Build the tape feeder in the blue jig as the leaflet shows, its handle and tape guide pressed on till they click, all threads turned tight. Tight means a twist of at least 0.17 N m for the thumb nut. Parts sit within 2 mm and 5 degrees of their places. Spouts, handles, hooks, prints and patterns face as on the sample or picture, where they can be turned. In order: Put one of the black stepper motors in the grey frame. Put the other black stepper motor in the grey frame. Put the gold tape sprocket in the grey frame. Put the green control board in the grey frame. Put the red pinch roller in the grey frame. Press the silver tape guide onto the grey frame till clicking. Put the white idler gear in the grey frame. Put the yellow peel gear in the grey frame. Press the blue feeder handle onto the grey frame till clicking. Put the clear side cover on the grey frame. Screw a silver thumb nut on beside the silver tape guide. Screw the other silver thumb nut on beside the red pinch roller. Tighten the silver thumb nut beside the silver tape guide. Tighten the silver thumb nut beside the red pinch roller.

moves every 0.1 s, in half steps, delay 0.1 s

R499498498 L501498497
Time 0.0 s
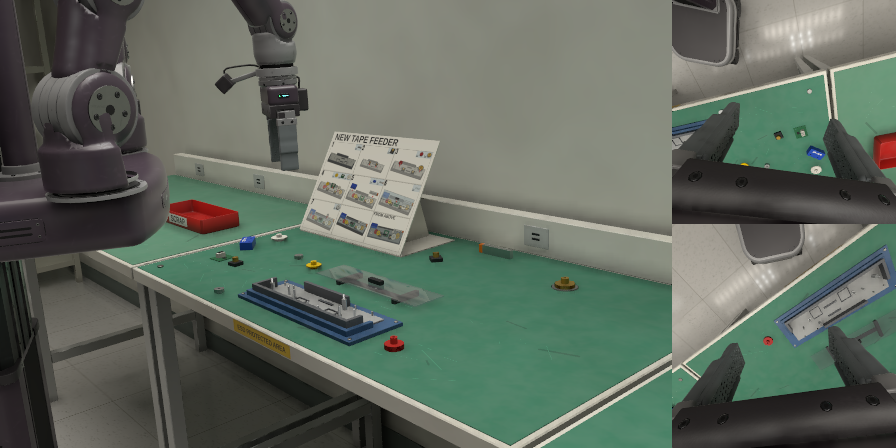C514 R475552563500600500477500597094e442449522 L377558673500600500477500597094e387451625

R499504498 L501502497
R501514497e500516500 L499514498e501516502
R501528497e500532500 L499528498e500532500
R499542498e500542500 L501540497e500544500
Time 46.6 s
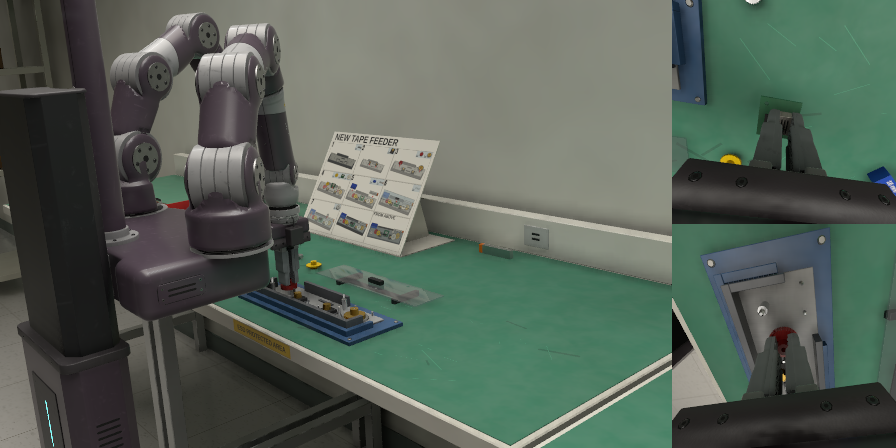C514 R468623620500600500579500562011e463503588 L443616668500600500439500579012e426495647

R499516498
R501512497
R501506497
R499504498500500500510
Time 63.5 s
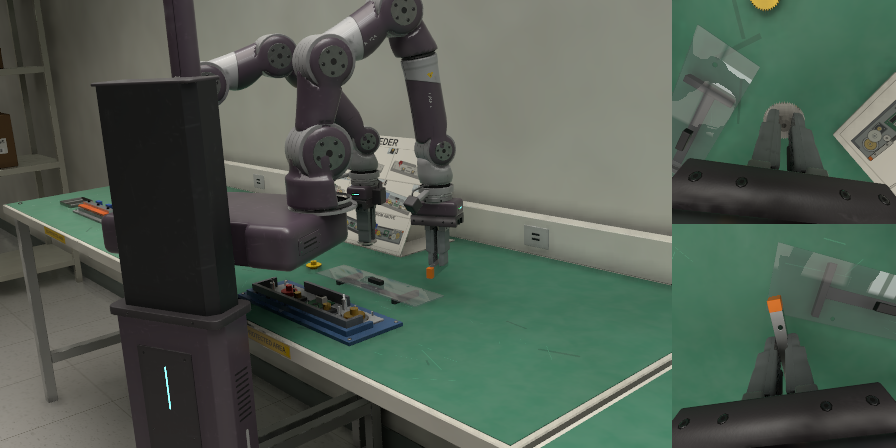C514 R545615611500600500412500547011e527490604 L514615667499600500547500588014e468508653

L532498464
L514498483
hold
hold
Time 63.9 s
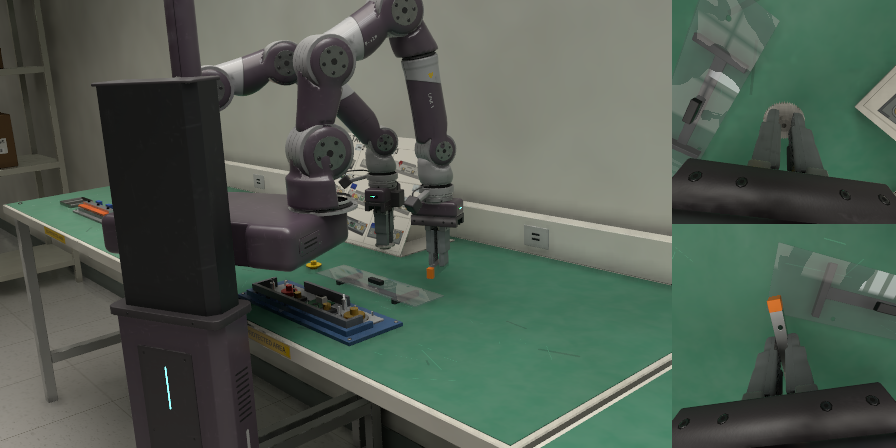C514 R545615611500600500412500547011e526490604 L522615658500600500547500588014e471511649

hold
B499500499
B493502493
L497498499 B481504480
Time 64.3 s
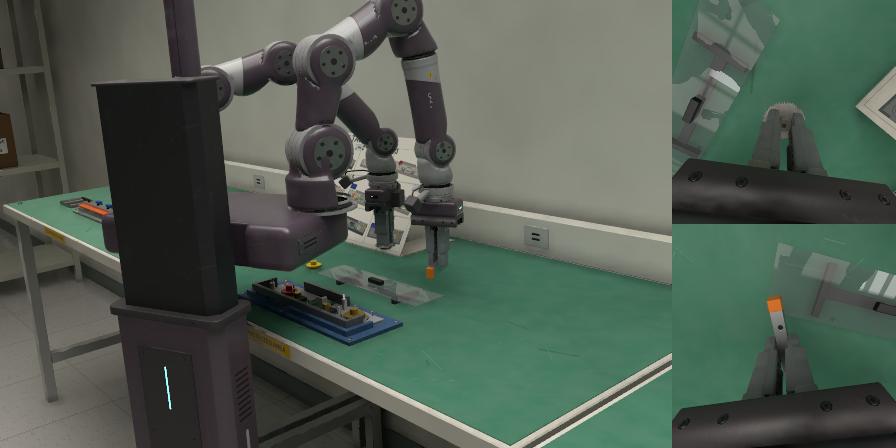C514 R545615611500600500412500547011e526490604 L522615658500600500547500588014e471511648

B468508466
B455511453
B446514443
B440516436
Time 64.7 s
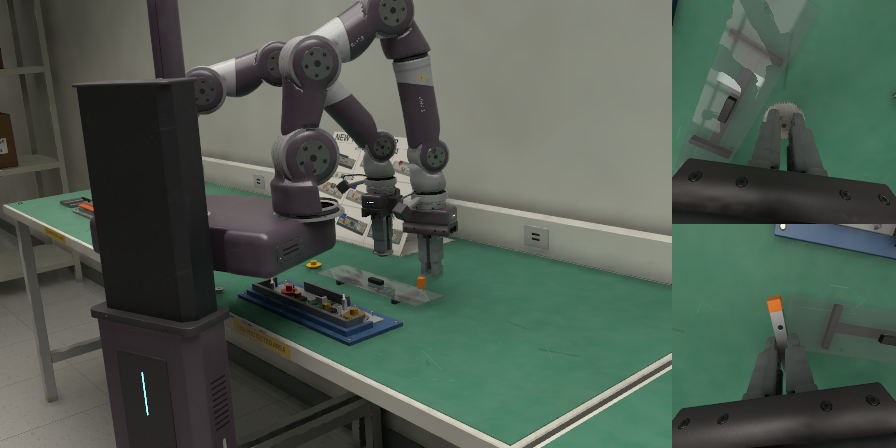C514 R538615593500600500416500555011e518490587 L519615642499600500555501584014e467511636

B438517433
B439517435
B443516439
B450513447
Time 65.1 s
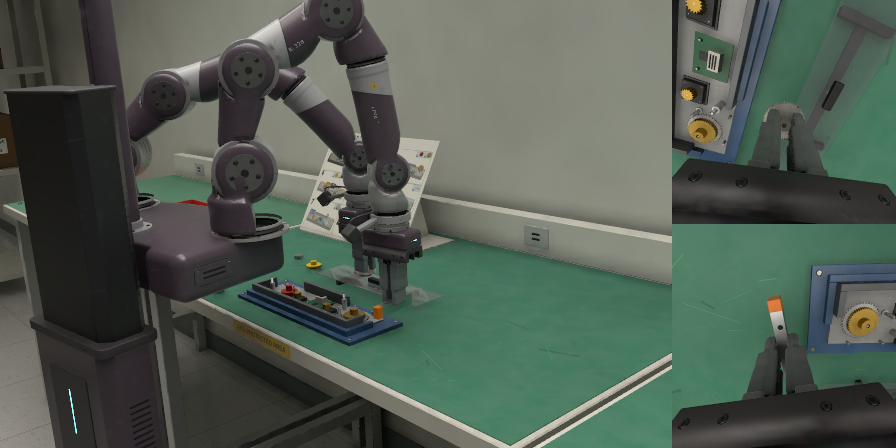C514 R515615555500600500428500570011e496490554 L506615607500600500570500572014e455511612

B460510457
B473507470
B487504485
hold
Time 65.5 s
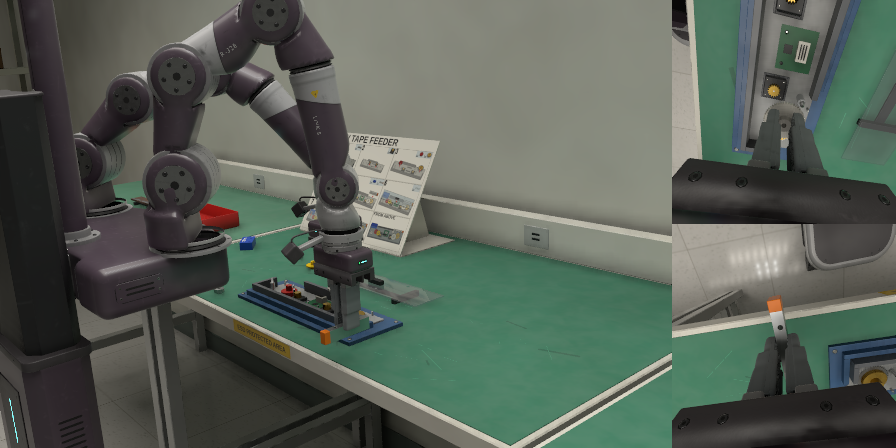C514 R496614533500600500438500578011e477490535 L494614585500600500578500562014e444511597

hold
L501500502
hold
hold
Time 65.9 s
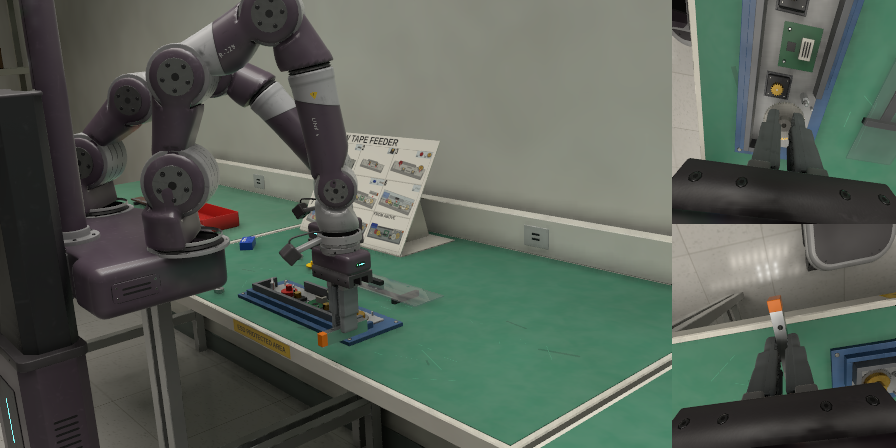C514 R496615533499600500438500579011e476490534 L494615585499600500579501562014e444511597

hold
hold
hold
L498510496
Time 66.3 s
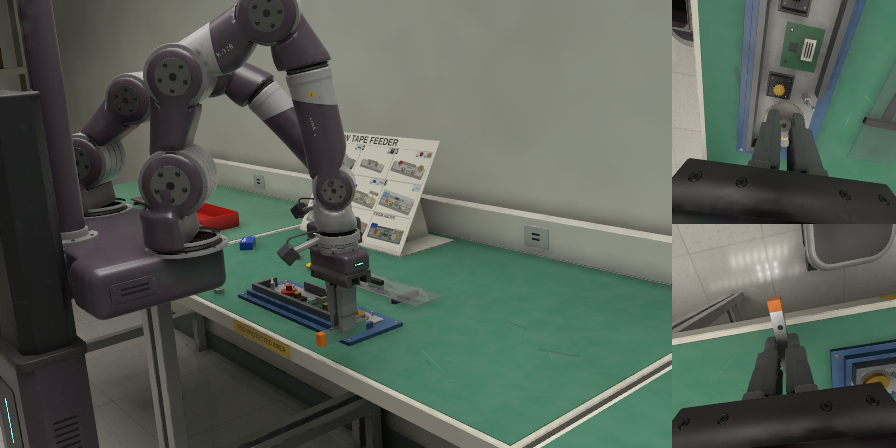C514 R496615532500600500439500579011e476490534 L494615585500600500579500562014e444511597

L498522495
L496524495
L498516495
L498512496
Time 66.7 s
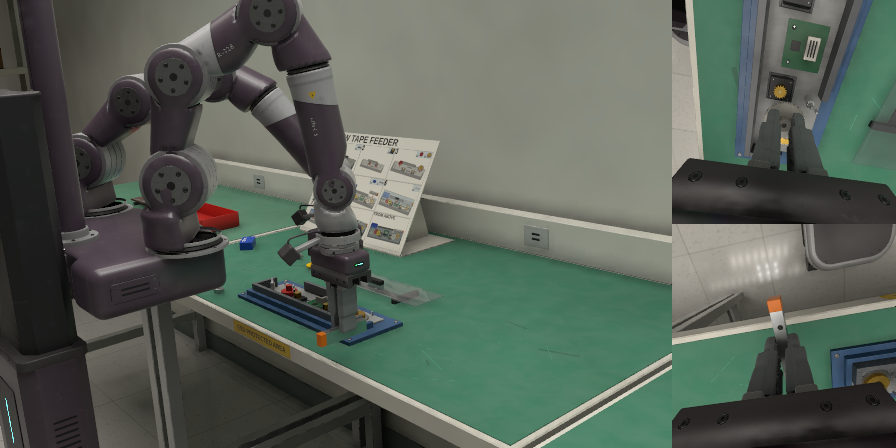C514 R496615532500600500438500579011e476490534 L494619584499600500579501562014e445514596

L497508499
L498504501
L499500503
hold
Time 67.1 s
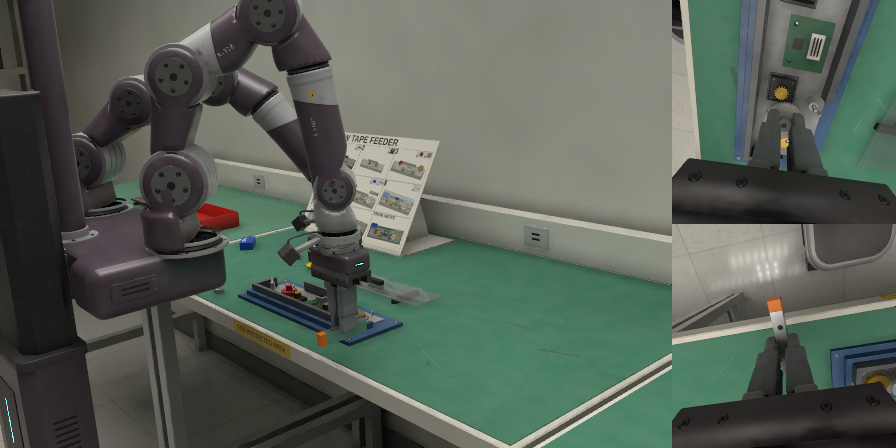C514 R496615532500600500438500579011e476490534 L494621584500600500579500562014e446515595

L497500503
L496500502
L495500502
L496500500
hold
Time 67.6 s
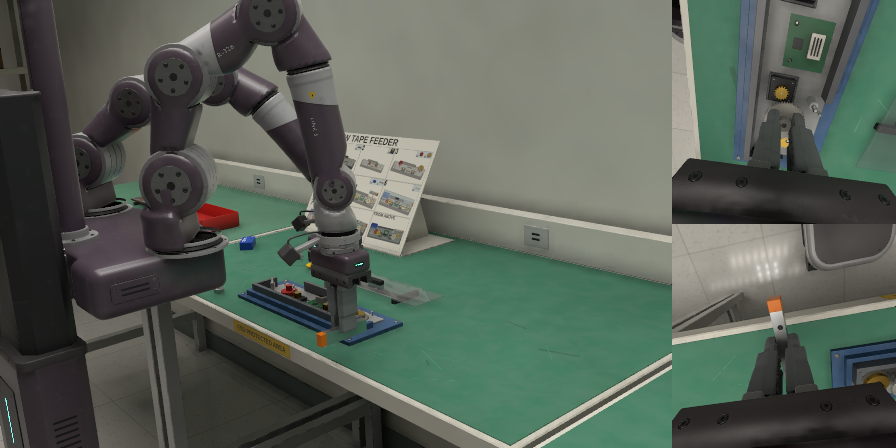C514 R496615532500600500439500579011e476490534 L494621584500600500579500562014e446515596

L497500499
L497500499500498500500
L500500500
hold
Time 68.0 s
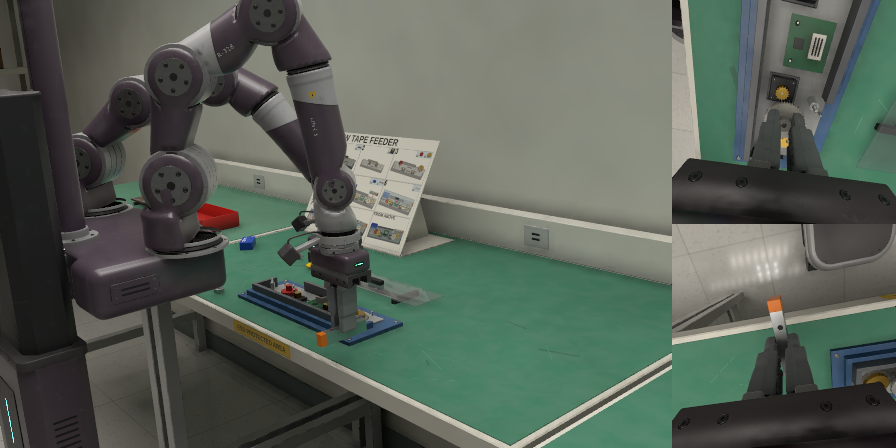C514 R496615533500600500438500579011e476490534 L494621584500600500578500562014e446515595

L498500501
L496504502
L496504502
hold
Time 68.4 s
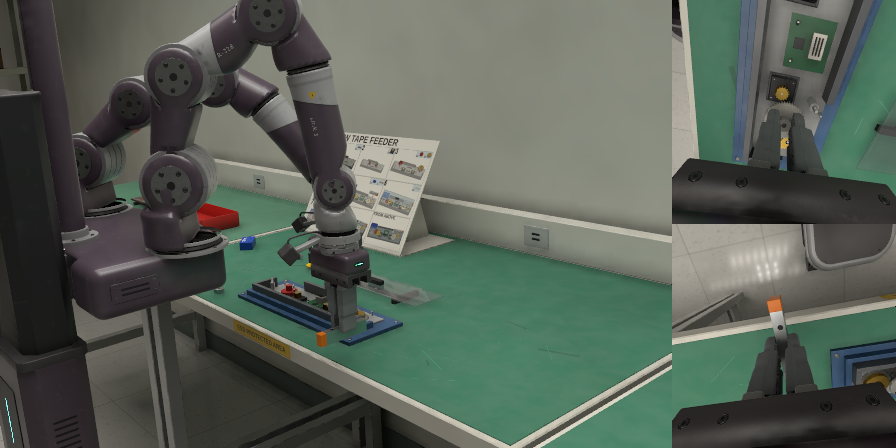C514 R496615532500600500438500579011e476490534 L494622584500600500578500562014e446516595

hold
L496504502
L496510502
L496512502
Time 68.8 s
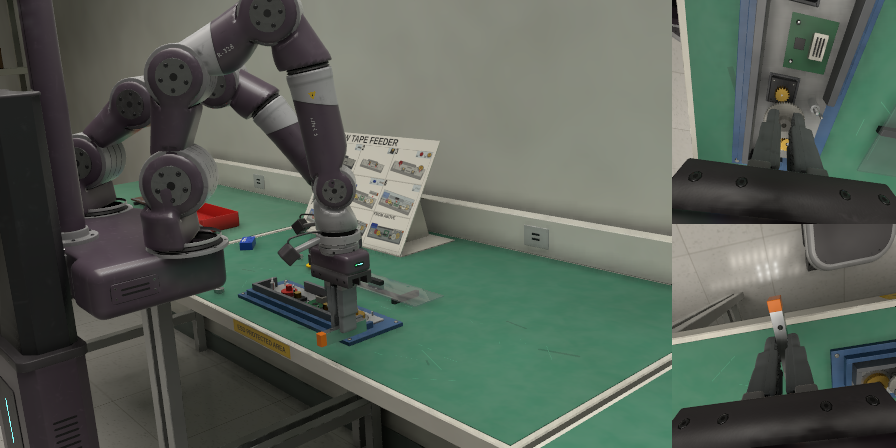C514 R496615532500600500438500579011e476490534 L494623584500600500578500562014e446516595

L496510502
L498506501
L498502501500500500510
L498500501500500500507
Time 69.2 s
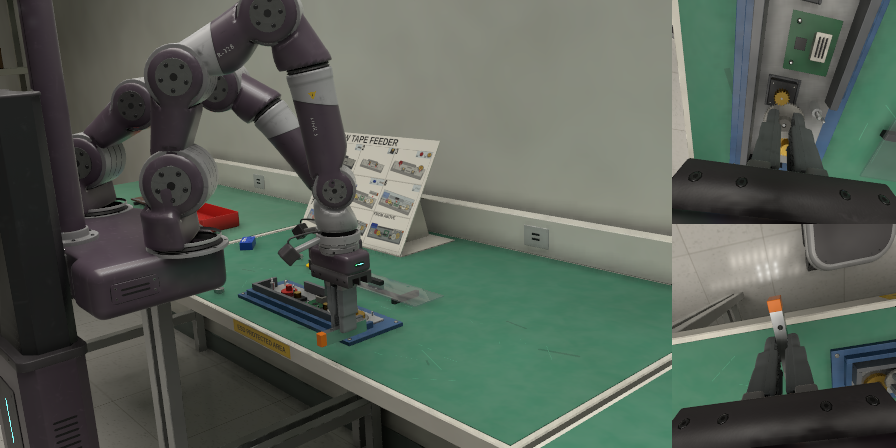C514 R496615532500600500438500579011e476490534 L494625584500600500578500562014e447518595

hold
hold
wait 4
R497498503500498500500 L496496500
R500494513500486500500 L496486500
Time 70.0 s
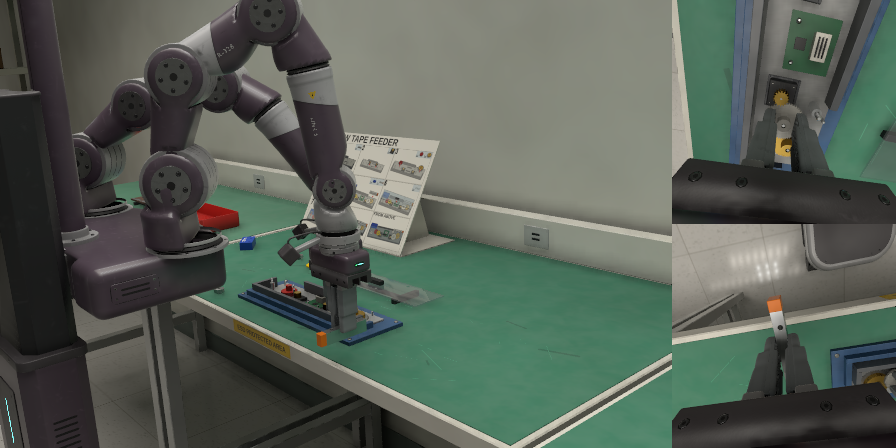C514 R496615532500600500438500579011e476490534 L494625584500600500578501562021e447518595

R503492530500470500500 L498474505500500500523
R506494557500450500500 L493462527
R511496581502434499500 L487460554
R513496595502428499500 L482470590
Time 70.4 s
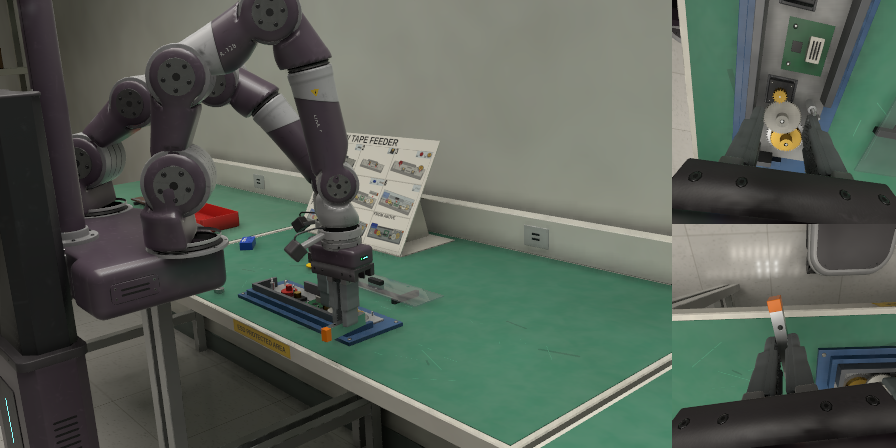C514 R497614539500600499424500565011e476490538 L494620585500600499578501562042e445515597

R513498606502426499500 L478484611
R514498608502426499500 L476494616
R515498605503426501500 L478498616
R515498605503426501500 L477498614502502499500
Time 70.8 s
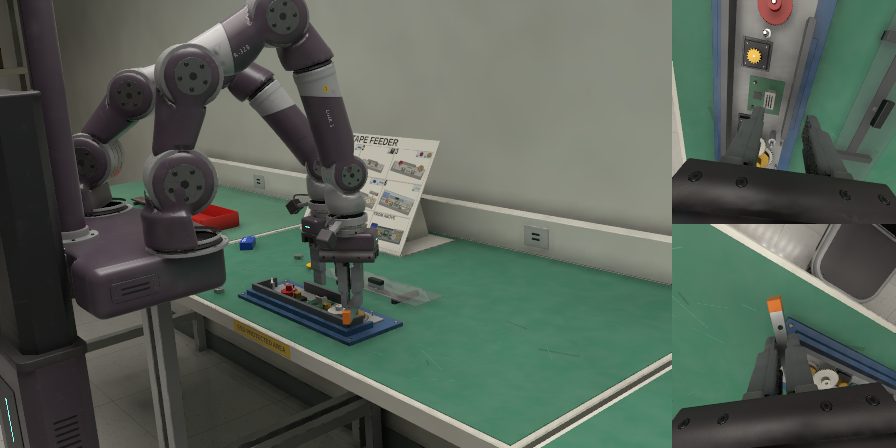C514 R501614559500600499401500517011e477492551 L490616606500600499578501562044e443509609

R515498605503426501500 L477498614
R513502595502426499500 L476500616
R512508578502430499500 L477500618
R506512552502444499500 L477498618
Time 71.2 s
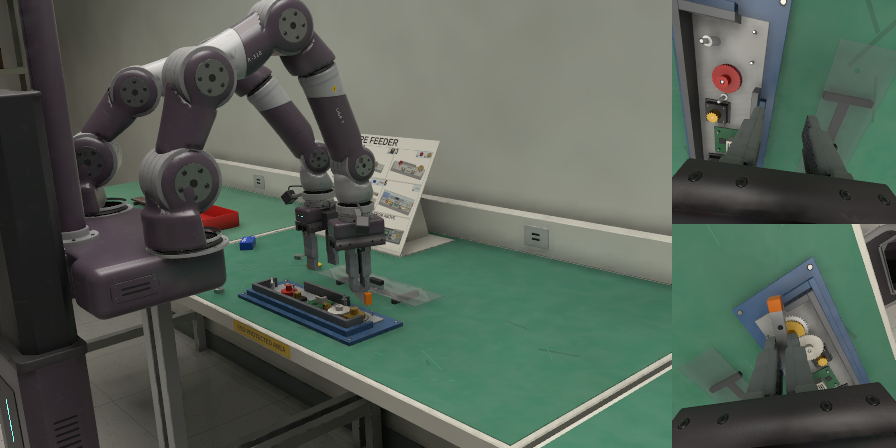C514 R504614580500600499407499464011e477495563 L486617630500600499579501562044e441508623

R504512527503462501500 L478498616
R500508509502482499500 L478500616
R498502501502494499500 L479502613
L480508601
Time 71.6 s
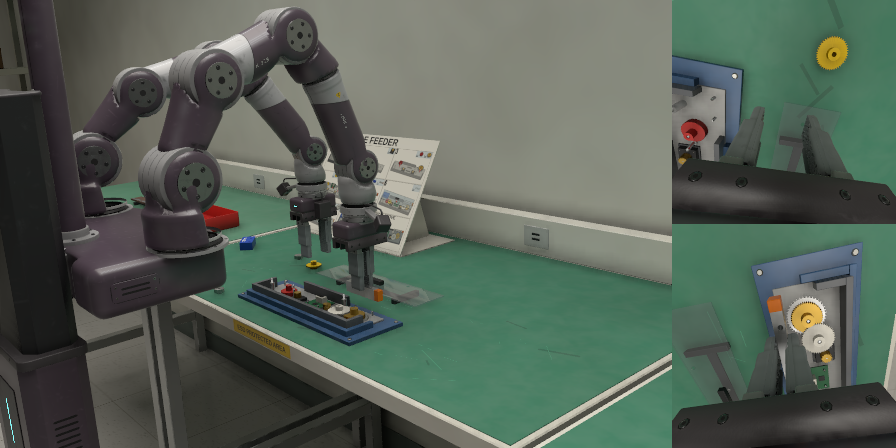C514 R506617588499600500421499439011e478498568 L483617652500600499579501562044e438509637

L483516583
L489520553
L492520526
L497512508
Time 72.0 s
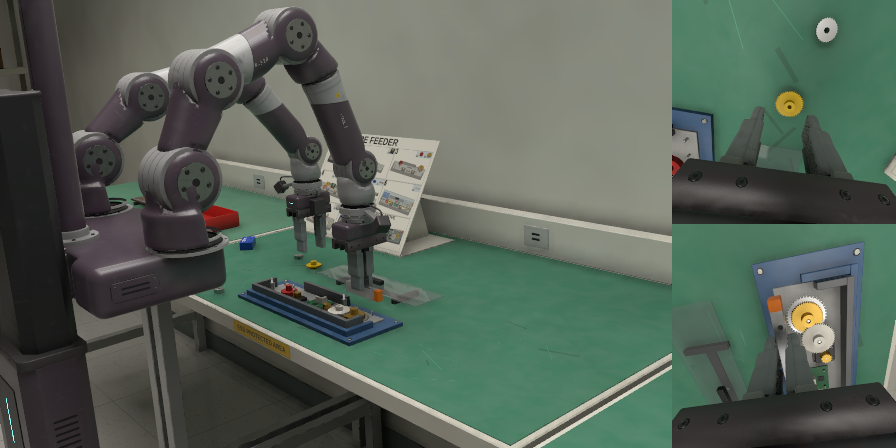C514 R505617588500600500421500438011e478498568 L479619672500600499579501562044e436515647

hold
hold
hold
hold
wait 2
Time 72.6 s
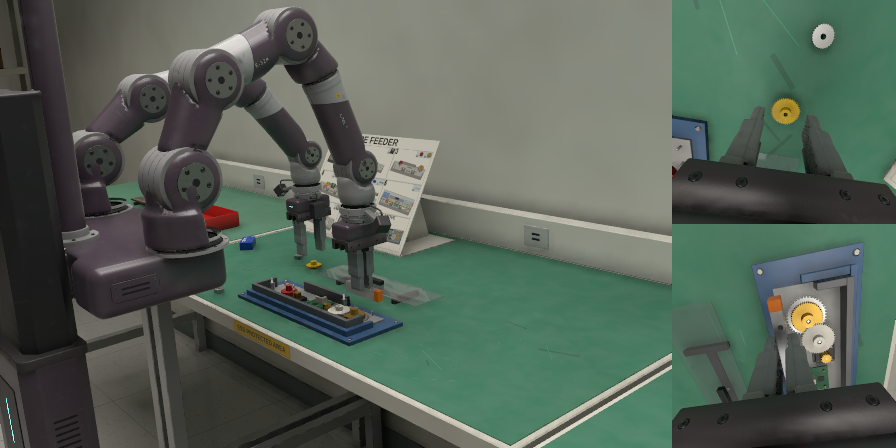C514 R505617588500600500421500438011e478498568 L479621673500600500579500562044e436516647

L499498498
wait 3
L500518500
L502536499
L502536499
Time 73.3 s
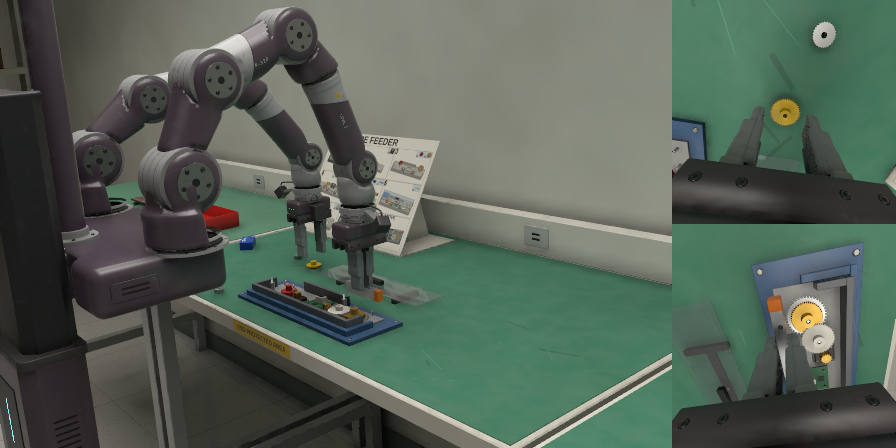C514 R505617588500600500421500438011e478498568 L479624673500600500579500562044e437517647

L502522499
L499510498
L499504498
hold
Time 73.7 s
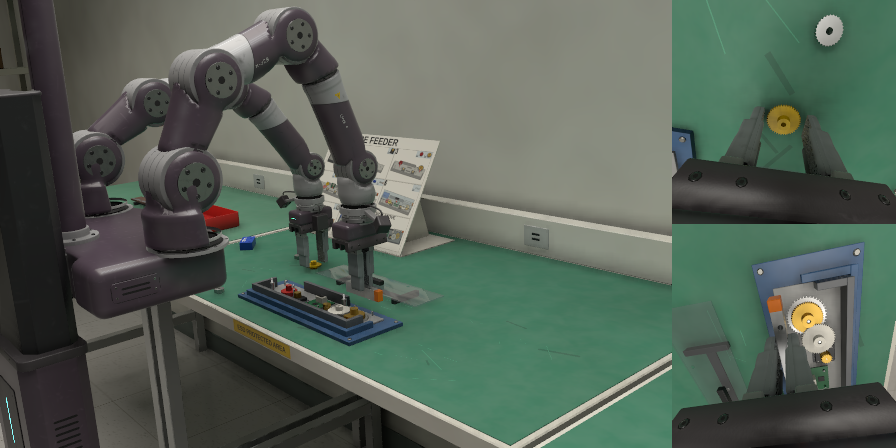C514 R506617588500600500421500438011e478498568 L480628673500600500579500562044e438521648

hold
L498498501500500500460
L497498499500500500460
L497498499500500500474
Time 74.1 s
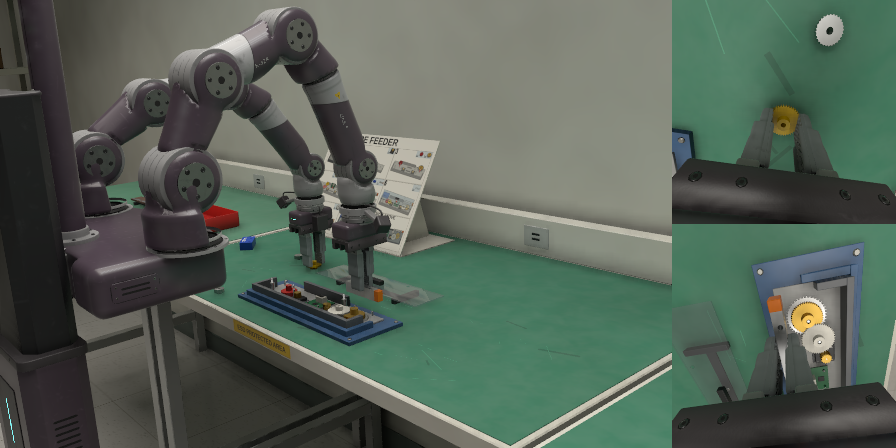C514 R506617588500600500421500438011e478498568 L480629673500600500579500562013e439522648

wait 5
L499496498
L499486498
L498474496
L497456493
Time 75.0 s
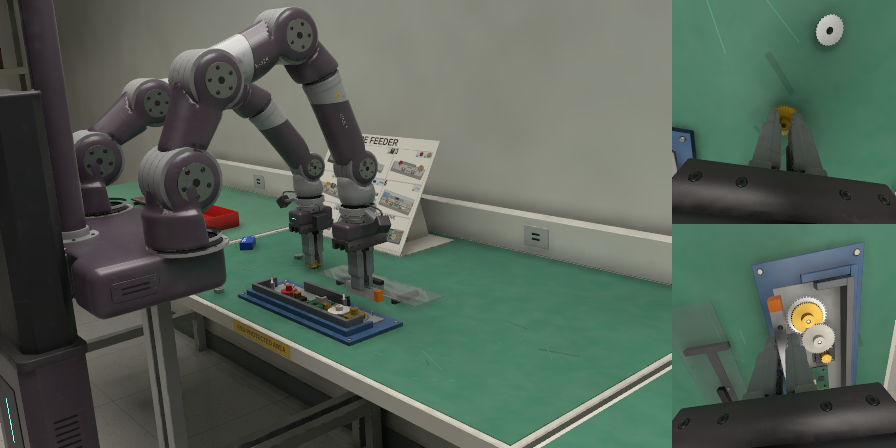C514 R506617588500600500421500438011e478498568 L480628673500600500579500562013e438521648

L496442482
L493440457
L489450432
L487468414
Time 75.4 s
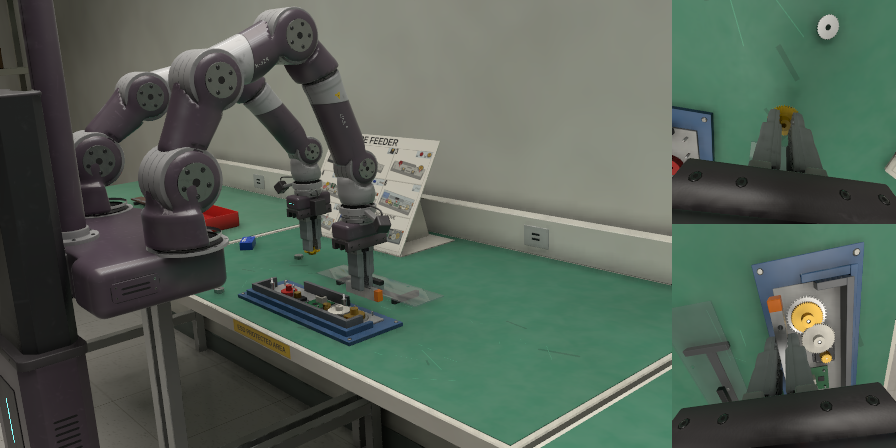C514 R505617588500600500421500438011e478498568 L480618669500600500579500562013e436512644

L486484401
L485494395
L483498396
L483500396
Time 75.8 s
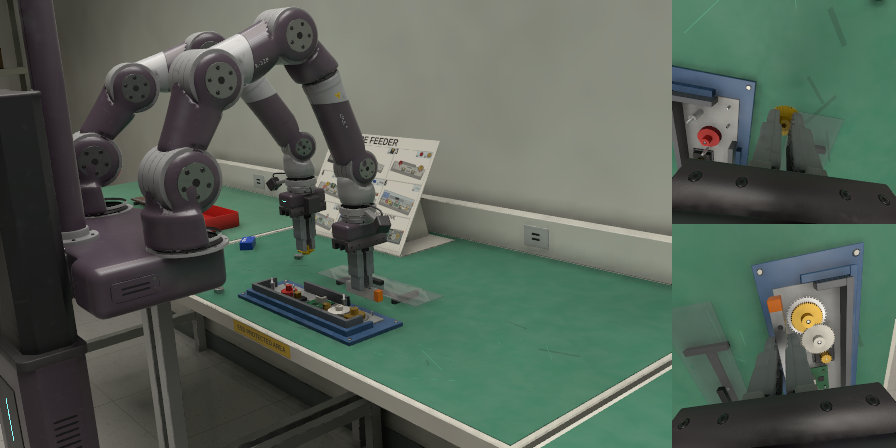C514 R506617588500600500421500438011e478498568 L477613649500600501579500562013e434504633

L483500396
L483500396
L484502397
L486512412
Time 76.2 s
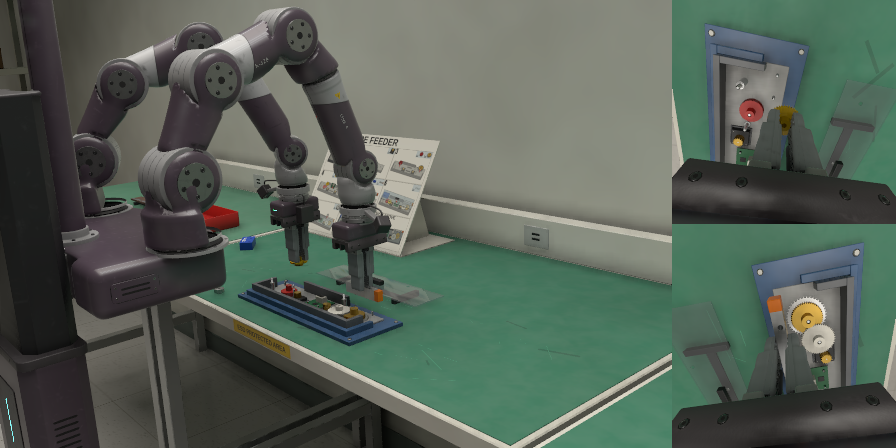C514 R506617588500600500421500438011e478498568 L473613628500600501579500562013e433500621

L490520434
L493524461
L496522486
hold
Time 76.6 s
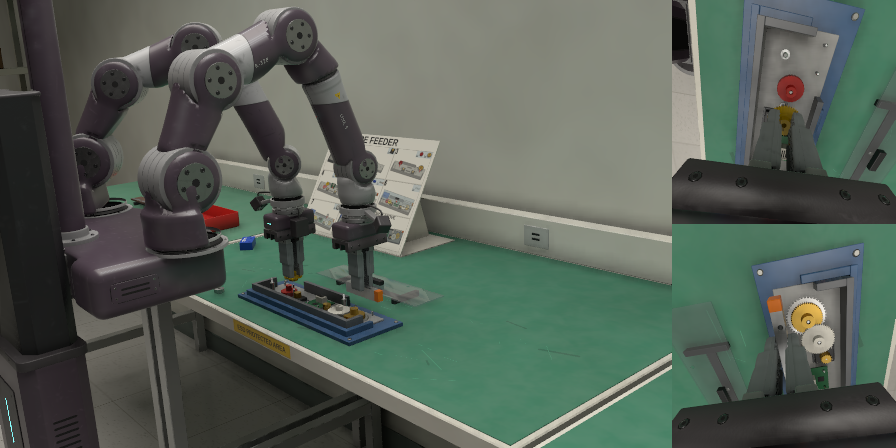C514 R506617588500600500421500438011e478498568 L471617614500600500579500562013e435501613

hold
hold
L498504501
L499508503
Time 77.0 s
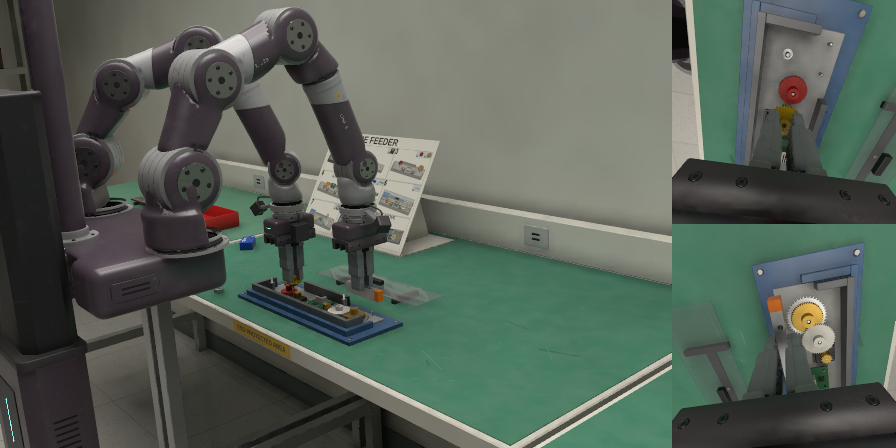C514 R506617588500600500421500438011e478498568 L471619614500600500579500562013e435502613

L499510503
L498506501
L498502501
hold
